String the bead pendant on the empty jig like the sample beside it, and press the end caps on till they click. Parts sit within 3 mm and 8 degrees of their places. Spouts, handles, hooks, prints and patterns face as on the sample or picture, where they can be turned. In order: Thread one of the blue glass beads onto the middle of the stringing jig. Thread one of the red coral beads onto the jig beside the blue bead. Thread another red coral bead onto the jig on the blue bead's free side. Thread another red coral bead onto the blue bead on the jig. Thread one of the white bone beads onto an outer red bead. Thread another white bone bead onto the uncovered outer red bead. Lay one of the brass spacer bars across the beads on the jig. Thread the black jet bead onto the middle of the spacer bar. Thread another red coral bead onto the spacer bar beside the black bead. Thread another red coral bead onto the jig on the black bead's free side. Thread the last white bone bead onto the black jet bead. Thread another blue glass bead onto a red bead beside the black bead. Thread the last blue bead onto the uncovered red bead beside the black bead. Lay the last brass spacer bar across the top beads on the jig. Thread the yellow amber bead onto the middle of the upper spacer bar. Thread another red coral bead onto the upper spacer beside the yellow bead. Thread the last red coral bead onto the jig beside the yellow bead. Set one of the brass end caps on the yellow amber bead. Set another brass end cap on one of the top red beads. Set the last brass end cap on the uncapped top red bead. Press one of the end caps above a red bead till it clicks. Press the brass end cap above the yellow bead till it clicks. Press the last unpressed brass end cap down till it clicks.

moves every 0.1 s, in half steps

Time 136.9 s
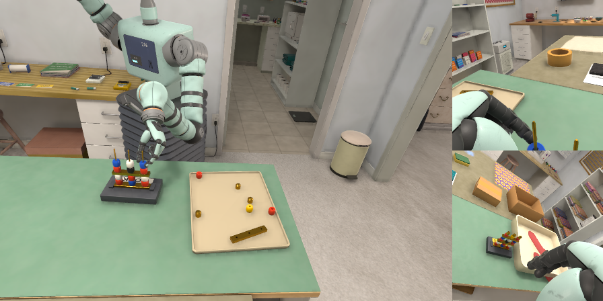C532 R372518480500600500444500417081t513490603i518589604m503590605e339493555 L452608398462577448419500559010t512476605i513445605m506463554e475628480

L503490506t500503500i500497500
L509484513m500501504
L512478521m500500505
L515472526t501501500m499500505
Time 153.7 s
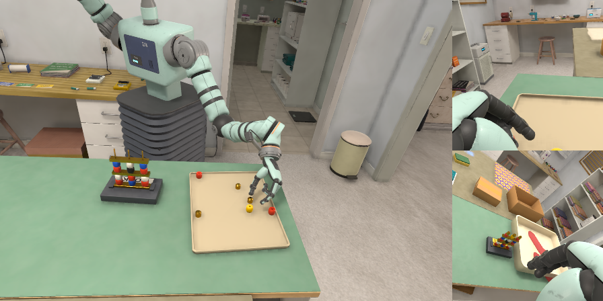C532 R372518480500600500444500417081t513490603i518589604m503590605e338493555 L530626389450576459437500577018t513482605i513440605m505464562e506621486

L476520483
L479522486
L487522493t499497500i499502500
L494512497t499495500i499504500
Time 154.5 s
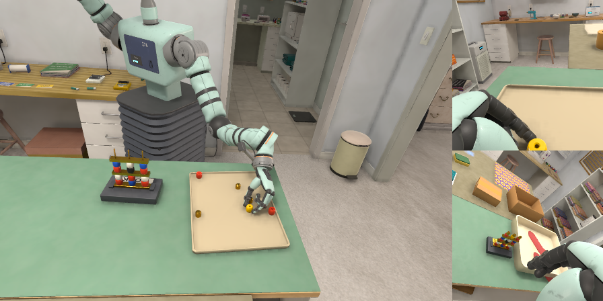C532 R372518480500600500444500417081t513490603i518589604m503590605e338493555 L526632386450576459437500577009t513476605i513445605m505464562e502623485

Lt500496500i501505500
Lt500498499i500502499
L500494502t500494498i500506498m500500498
L500490502t501493498i501507498m500500497
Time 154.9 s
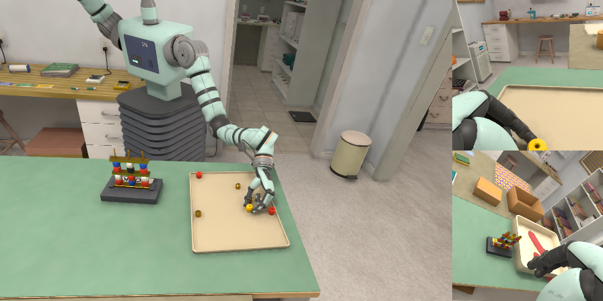C532 R372518480500600500444500417081t513490603i518589604m503590605e338493555 L526632386450576459437500577007t513475604i513447605m505464562e502623485

L500476502t501492498i501507498e497496490
L496460504m500500497
L479444510500494500500m500500497
L458436516500488500500
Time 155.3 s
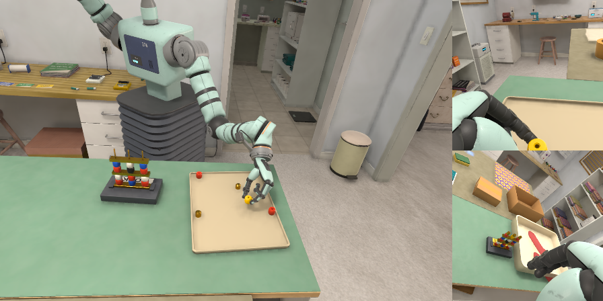C532 R373518480500600500444500417081t513490603i518589604m503590605e338493555 L523623387452577458434500575007t513475604i513447605m505463558e502622483

L433438523500484500500
L415446529500480500500m500500497
L406452531500474500500
L402454530500470500500
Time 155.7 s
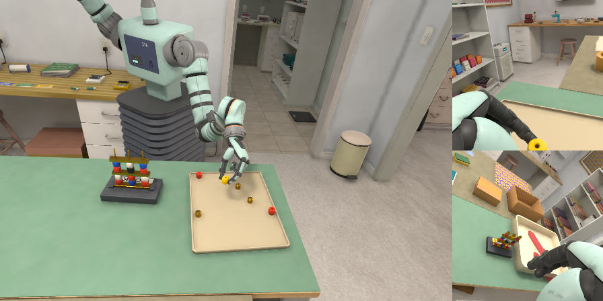C532 R372518480500600500444500417081t513490603i518589604m503590605e338493555 L505612392460577449422501562007t513475604i513447605m505463555e490627483

L401458528500468500500
L401462528502466502500m500499499
L403462528502464502500
L403464528500464500500
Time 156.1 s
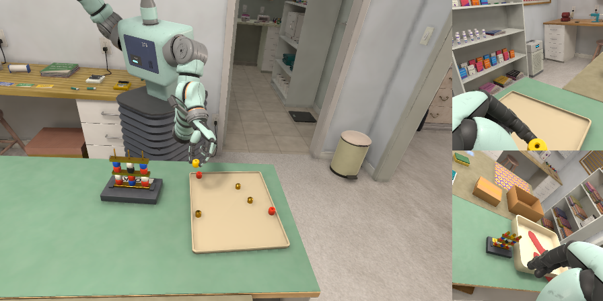C532 R372518480500600500444500417081t513490603i518589604m503590605e339493555 L485604398475576441408500539007t513475604i513447605m505463554e468629480

L399466526500464500500
L397466526500464500500
L393466523500468500500e405472500
L393468521502472500500e413468501
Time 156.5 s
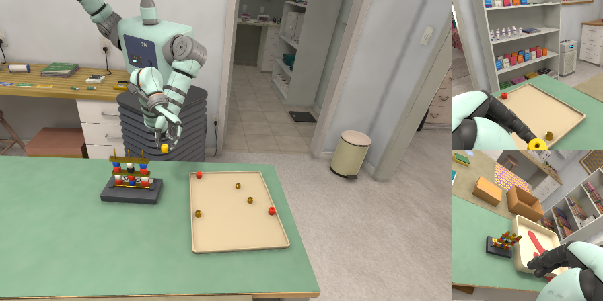C532 R372518480500600500444500417081t513490603i518589604m503590605e339493555 L463598403491576436401500514007t513475604i513447605m505462554e446624480

L394470517502476500500e426466500
L400474512500480500500e444468496
L425480504500486500500e465474492
L452488499500492500500e481482490
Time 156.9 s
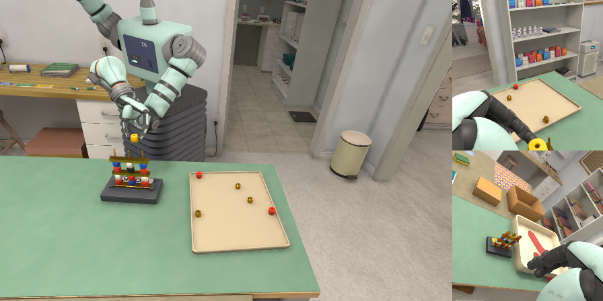C532 R372518480500600500444500417081t513490603i518589604m503590605e339493555 L444593404500576435400500500007t513475604i513447605m505462554e433618479

L476494500500496500500e493490493
hold
hold
hold
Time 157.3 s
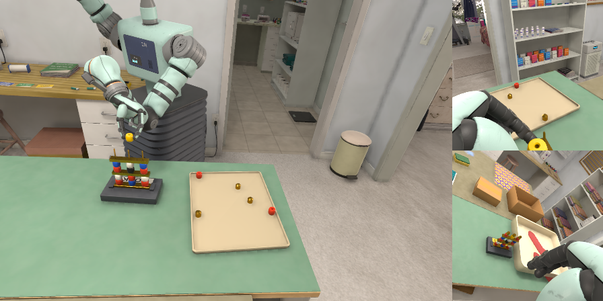C532 R372518480500600500444500417081t513490603i518589604m503590605e339493555 L442593404501576435400500499007t513475604i513447605m505462554e432616479

hold
hold
L502498500
L502500500
hold
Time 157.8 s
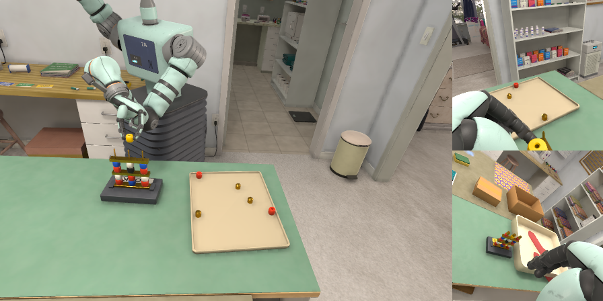C532 R372518480500600500444500417081t513490603i518589604m503590605e339493555 L442593404501576436400500499007t513475604i513447605m505462554e433617479

hold
hold
L500496496
L501496486
L502498480
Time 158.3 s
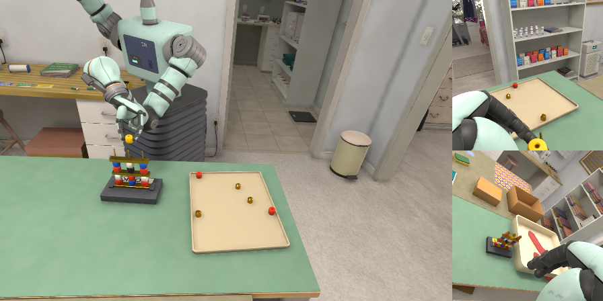C532 R372518480500600500444500417081t513490603i518589604m503590605e339493555 L442593402501577436400500499007t513475604i513447605m505462554e433616478

L502500480
L502502484
L501504490
L500504498
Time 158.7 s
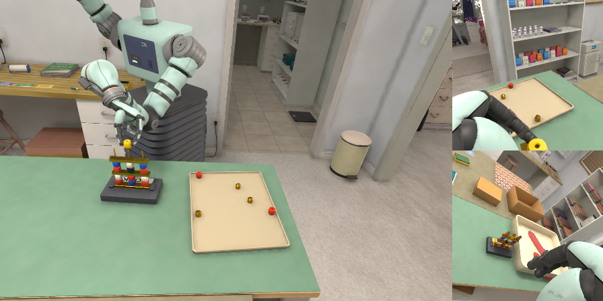C532 R372518480500600500444500417081t513490603i518589604m503590605e339493555 L443595398501577436400500499007t513475604i513447605m505462554e434615476

L500506502
L500510502
L500512502
L500516502
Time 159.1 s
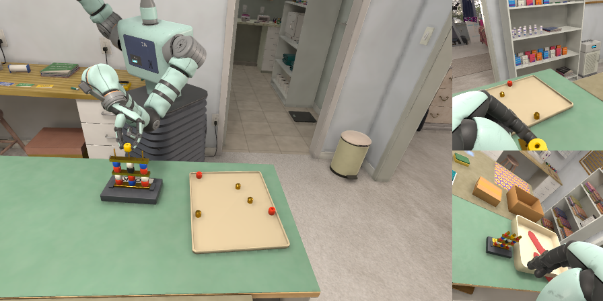C532 R372518480500600500444500417081t513490603i518589604m503590605e339493555 L442597398501576435400500499007t513475604i513447605m505462554e435617477

L502520502
L502520502
L500518502t500495499i501505499
L500510502t500498500i500502500
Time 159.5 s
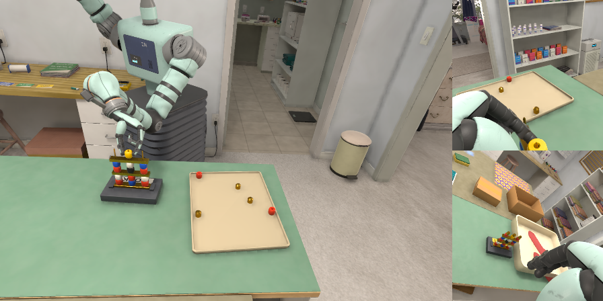C532 R372518480500600500444500417081t513490603i518589604m503590605e339493555 L443602398501576435400500499007t513475604i513447605m505462554e436619479

L500504502t500501500i500499500
Lt500501500i500499500
Lt500502500i500498500
Lt500503500i500498500
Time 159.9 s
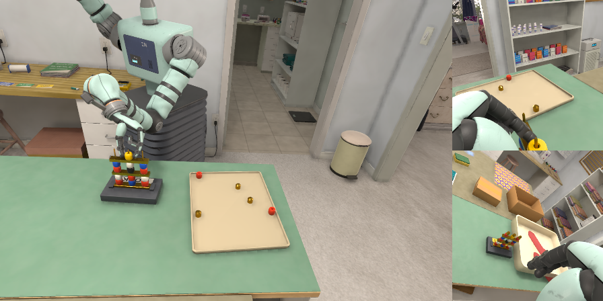C532 R372518480500600500444500417081t513490603i518589604m503590605e339493555 L443603398501576436400500499010t513477605i513445605m505462554e437619479

Li500497500
Lm500501502
L501494506m500500505
L500486516t500501500m500501506e500500500
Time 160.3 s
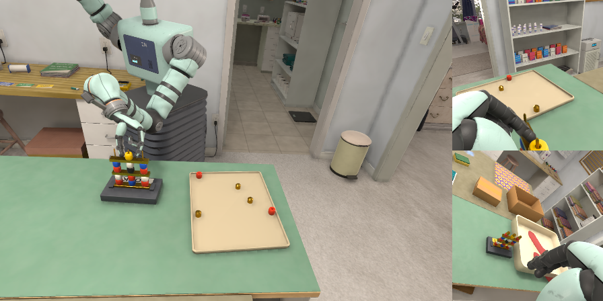C532 R372518480500600500444500417081t513490603i518589604m503590605e339493555 L443603399500576436400500499014t513479605i513442605m505463557e436619479

L501476526t500502500i500498500m500500505
L507468533t500503500i500497500m500501503
L519470534500498500500m500500502
L552482525m500500502
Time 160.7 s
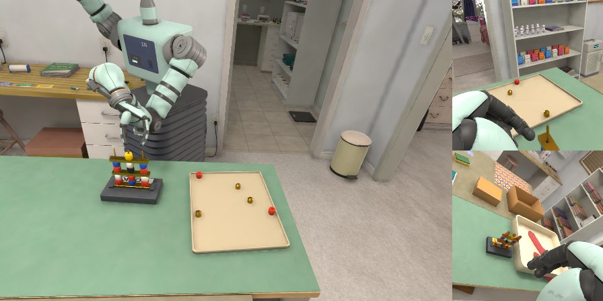C532 R372518480500600500444500417081t513490603i518589604m503590605e339493555 L446597405501576435400500499017t512481605i513440605m506464561e435620481

L583498515500498500500
L602508506500496500500e559524492
L609516499500494500500e567522491
L609520495500494500500e569520493
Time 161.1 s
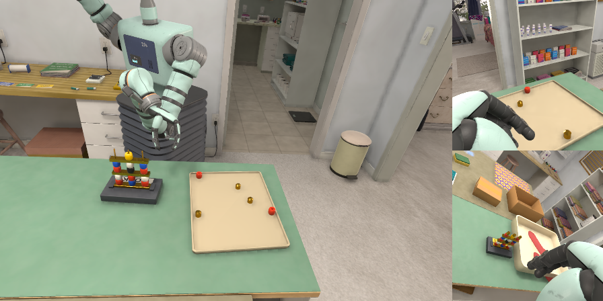C532 R372518480500600500444500417081t513490603i518589604m503590605e339493555 L468600405502577436400500496018t512481605i513439605m506464562e447624480

L607520493500494500500e571518495
L605522493500494498500e571514497
L604522491500494498500e570512501
L604524489500492500500e572508501
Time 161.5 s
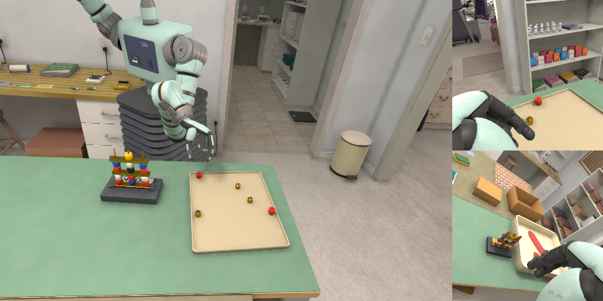C532 R372518480500600500444500417081t513490603i518589604m503590605e339493555 L492606403505577436400500492018t512481605i513439606m506464562e462628479

L604526489498492500500e572506503
L604526489498494500500e574504508
L602526486500494500500e574498508
L600528484500494500500e574492508
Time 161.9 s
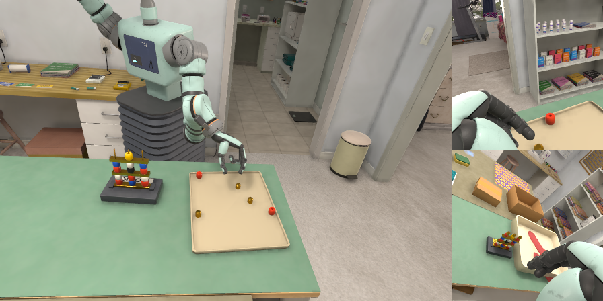C532 R372518480500600500444500417081t513490603i518589604m503590605e339493555 L515613399508577437401500487018t512481605i513439606m506464562e479628480

L600532482
L599534480498496500500
L593532479
L570528483500498498500e552484503
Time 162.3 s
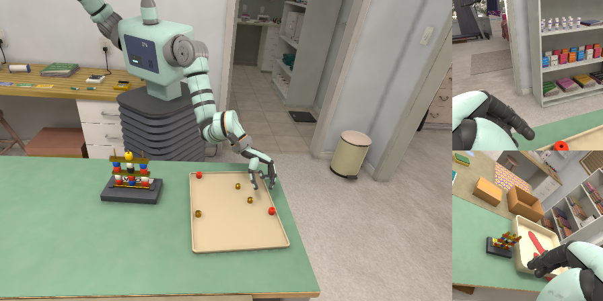C532 R373518480500600500444500417081t513490603i518589604m503590605e338493555 L536621394510577437401500484018t512481605i513439606m506464562e493625482

L544520486500498498500e536488502
L519510494e516492500
hold
hold
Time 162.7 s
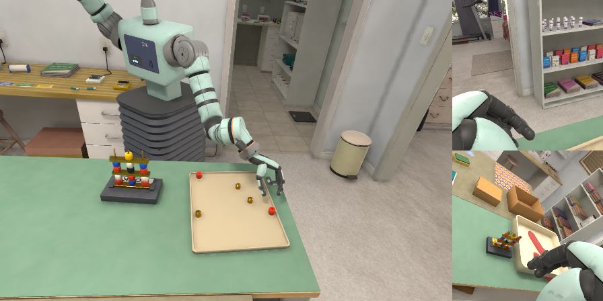C532 R372518480500600500444500417081t513490603i518589604m503590605e338493555 L540623393511577437401500484018t512481605i513439606m506464562e498623482

hold
L500496502
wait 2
L498494502
hold
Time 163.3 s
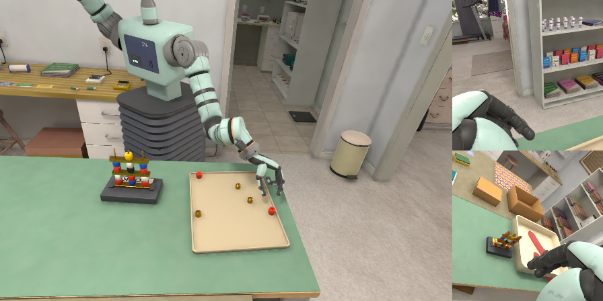C532 R372518480500600500444500417081t513490603i518589604m503590605e338493555 L540623392511577437401500484018t512481605i513439606m506464562e498623482

hold
hold
L501502494
L503508486
L504516478
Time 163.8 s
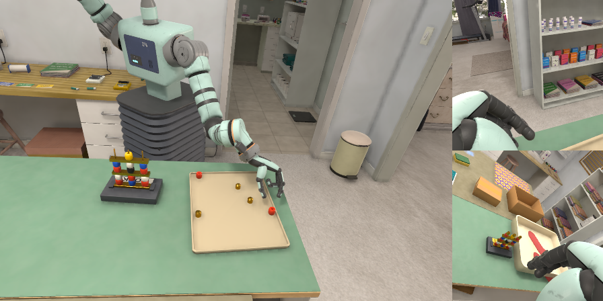C532 R372518480500600500444500417081t513490603i518589604m503590605e338493555 L540624391511577437401500483018t512481605i513439605m506464562e498623481

L503522472
L502522478
L501520488t500497500i500503500
L500512496t500494500i500506500
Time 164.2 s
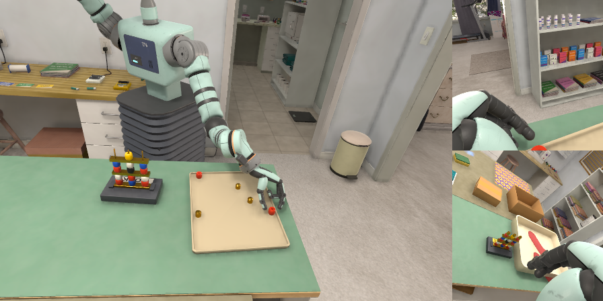C532 R372518479500600500444500417081t513490603i518589604m503590605e338493555 L541630385511577437401500483017t513481605i513440606m506464562e499621479

L500504500
Lt500495500i500506500
Lt500496500i500506500
Lt500496500i500506500
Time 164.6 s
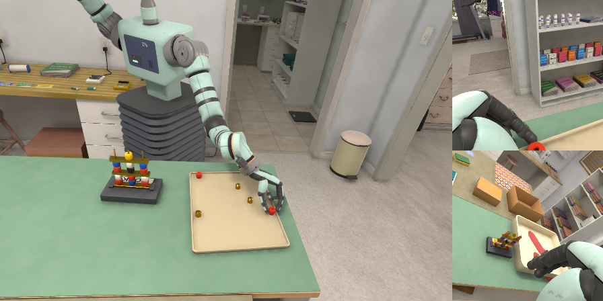C532 R372518480500600500444500417081t513490603i518589604m503590605e338493555 L541631385511577437401500483009t513476605i513446606m506464562e499621479

Lt500497499i500504499
Lt500494498i501507497m500500498
L500494502m500500497
L500490504t501492498i502510497
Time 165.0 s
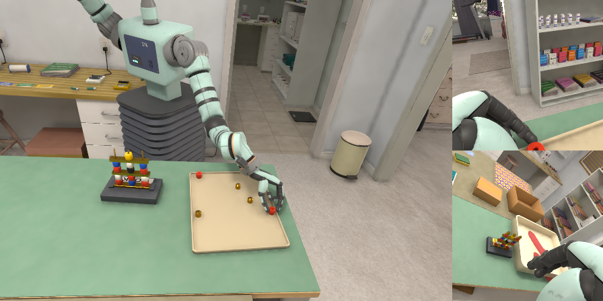C532 R372518480500600500444500417081t513490603i518589604m503590605e338493555 L541631385511577437401500483007t513474604i513446605m506463561e499621479

L498476504m500500497
L496460504i501508499m500500497
L479448508t500494499i500505499e489496487
L459444512m500500498e475502485
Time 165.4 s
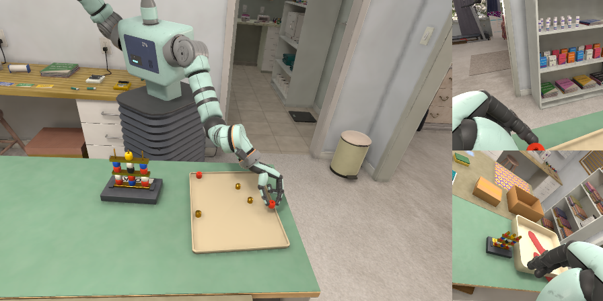C532 R372518480500600500444500417081t513490603i518589604m503590605e338493555 L539624386511577437401500484007t513475604i513448606m506463557e497620477

L434448517500498500500e455510485
L413452521e439514486
L403456524500498500500t501493498i501507498e429512489
L401460524t501492498e425510490
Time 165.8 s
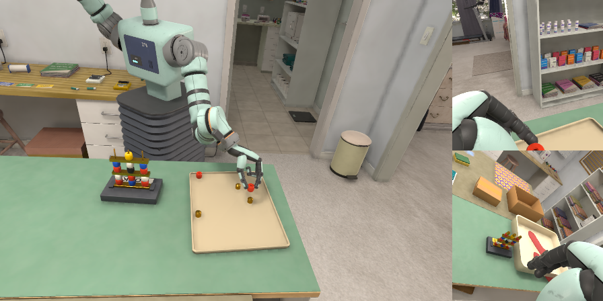C532 R372518480500600500444500417081t513490603i518589604m503590605e338493555 L522614390511576437402500482007t512475605i513448606m506463556e485623475

L401464524500498500500i501508498m500499499e423506490
L399466524t501491498i501509498m500499498e421502490
L397468524500496500500e420498492
L397470524m500500498e420494494
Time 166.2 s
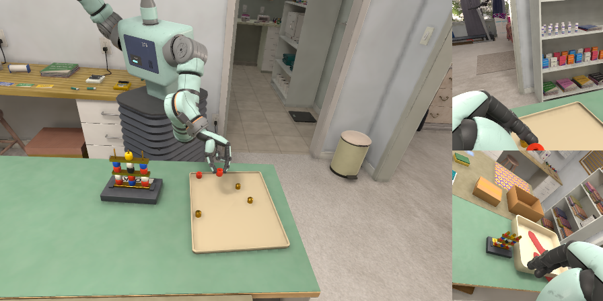C532 R372518480500600500444500417081t513490603i518589604m503590605e339493555 L500607395513576437402500481007t512474605i513448606m506462555e468624473

L397470522500498500500e420490498
L397470522500498500500e422486500
L397470522500496500500e421482502
L397472522e423480504
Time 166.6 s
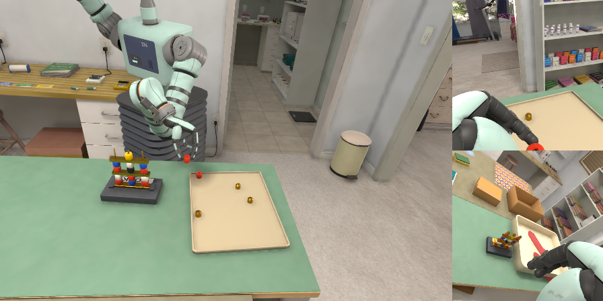C532 R372518480500600500444500417081t513490603i518589604m503590605e339493555 L478601399514576437402500478007t512474605i513448606m506463554e451622474

L397472520502498502500e425476508
L397474520e425472510
L398474518500498500500t501493498i501508497e428470513
L398474516t501495498i501505498m500500501e436470512
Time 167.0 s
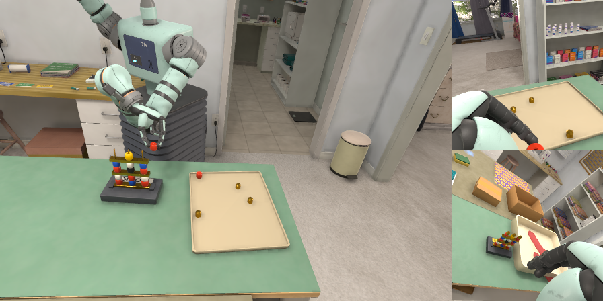C532 R372518480500600500444500417081t513490603i518589604m503590605e339493555 L455596403515577437403500477007t512474605i513448606m506463554e435616476

L398476512500498500500t501495499m500500502e449468505
L405480508e458466500
L425486502m500500502e470472497
L452490497e483478494
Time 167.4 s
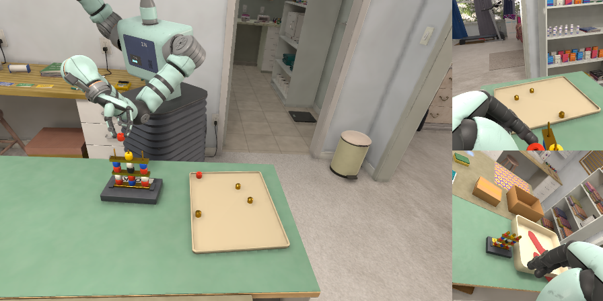C532 R372518480500600500444500417081t513490603i518589604m503590605e339493555 L435592404516576438403501476007t513475605i513448605m506463556e425609477

L478494498e490488495
Le498496496
hold
hold
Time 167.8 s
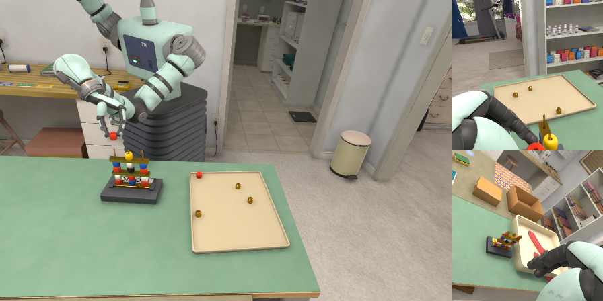C532 R372518480500600500444500417081t513490603i518589604m503590605e339493555 L432592404516577438403500476007t513475605i513448605m506463556e424608476

hold
hold
hold
L502498502
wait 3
L503496494
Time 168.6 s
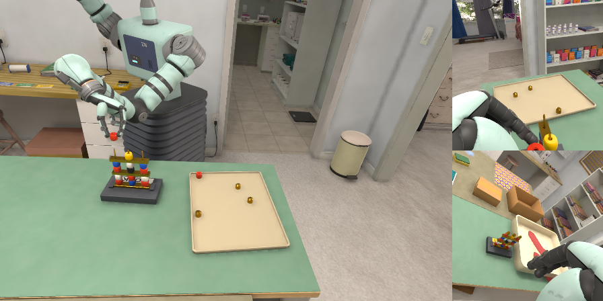C532 R372518480500600500444500417081t513490603i518589604m503590605e339493555 L432592404515577438403500476007t513475605i513448605m506463556e424608476

L506498484
L508500479
L508500479
L506502484
